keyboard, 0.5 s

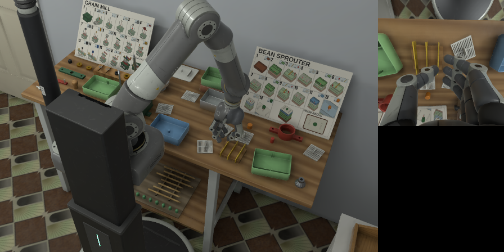R 174 1202 1162, -4 100 2, -88 -5 48, 9, tips 0 -18 176, 30 15 178, 0 15 178, -30 15 178. Base. Camera 1282, 1 70 71, 100 -2 0

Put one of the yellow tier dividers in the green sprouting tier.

> d2 f12 s9 i1 x1
